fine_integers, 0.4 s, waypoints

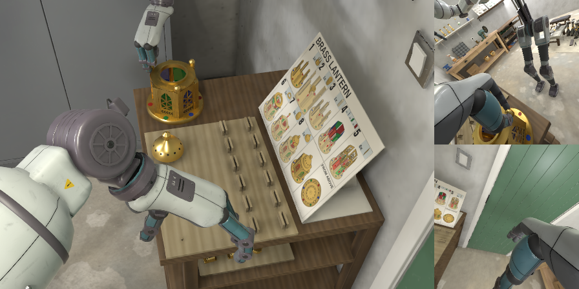R 492 -488 428, 0 -1 -100, 90 -44 0, 119, tips 21 -14 152, 30 130 154, 6 130 155. L 590 266 143, 1 -2 -100, 54 84 -1, 3, tips 21 -42 152, 24 -74 155, 8 -56 79. Base. Camera 382 -878 1109, 22 62 -75, 95 -32 2
49154,-48793,42843,26637,16557,-130,11900,2134,-1357,15192,2993,12958,15361,578,13026,15452,58990,26586,14253,8764,29986,-165,256,2133,-4195,15240,2377,-7409,15527,849,-5574,7906,0,0,0

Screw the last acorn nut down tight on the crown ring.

49153,-48786,42834,26640,16562,-110,11900,2125,-1353,15192,2996,12954,15362,572,13023,15453,58832,26642,14165,20674,23586,25,0,2405,-5292,14937,2604,-5956,15064,844,-5575,7895,2,-11,0
